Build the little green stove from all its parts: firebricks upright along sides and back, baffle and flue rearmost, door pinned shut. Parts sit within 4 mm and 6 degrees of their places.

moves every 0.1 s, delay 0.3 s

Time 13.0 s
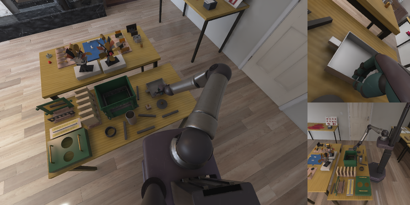C562 R516739395500600500466500594000t515540624i524553625m506554625r490540560l479540554e574617345

R515500496m500490495r500501499l500501498
hold
hold
R501499499i498493497r499501499l500501500
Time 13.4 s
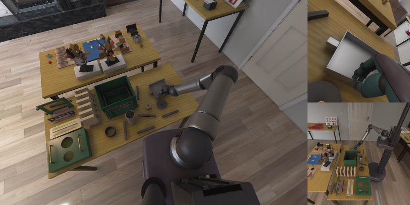C562 R523739394500600500466500594000t514540624i524552625m506554625r490541558l479540552e580616342

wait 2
R500498499t501509497i499496499m499495498
Rt501500500i501500500m500499500r501500500l500499500
Rt500498500i500502500m500502500
R500497499t500496500i500504500m500504500
R500493499t500495500i500507500m500507500r500499502l501500501e503498498
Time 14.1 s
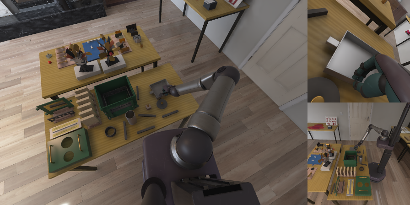C562 R525739394500600500466500594000t515540624i524552625m507554625r490542556l478542551e582616341

R500489499t500495500i500506500m499505500l501499504e503493499
R500485499r499499506l500499503e501489499
R500485499i500502501r500499504l500498505
R500488500
